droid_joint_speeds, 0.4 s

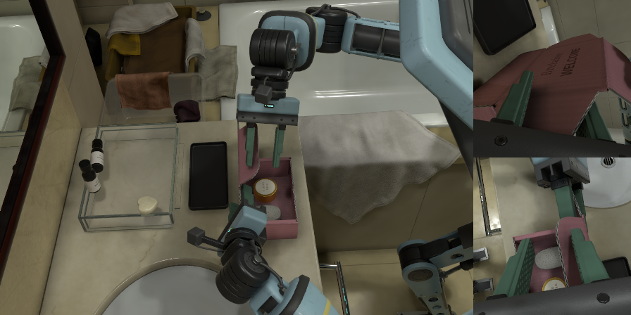R joints 120 31 -61 98 -85 81 -23, 550 -39 204, 14 58 -80, 99 -4 14, 40. L joints 87 19 -39 81 -76 67 6, 597 -12 119, -2 -96 -27, -50 -23 84, 40. Torso joints 290. Base. Camera 590 630 970, 1 -66 -75, -100 4 -5

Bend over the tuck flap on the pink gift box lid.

[-0.11, 0.05, -0.04, 0.12, -0.08, -0.08, 0.02, 0.65, 0.00, 0.00, 0.00, 0.00, 0.00, 0.00, 0.00, 0.64, 0.000, 0.000, 0.000, 0.000]
